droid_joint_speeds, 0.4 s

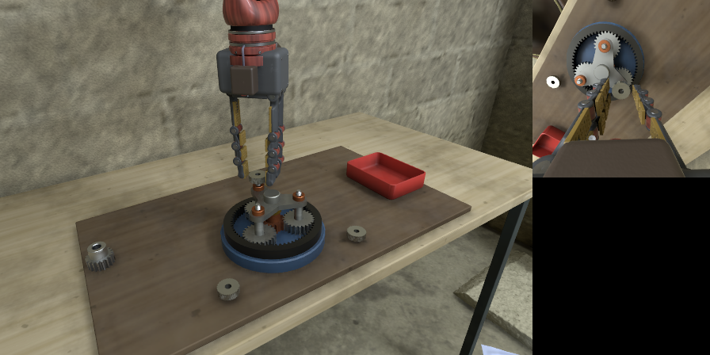R joints 12 22 35 86 0 37 -112, 603 -125 126, 1 0 -100, 98 17 1, 37. Torso joints 262. Base. Camera 349 308 367, 43 -78 -46, -88 -47 -3

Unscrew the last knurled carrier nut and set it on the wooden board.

[0.01, 0.00, 0.00, 0.00, 0.03, -0.01, 2.01, 0.72, 0.000, 0.000, 0.000, 0.000]
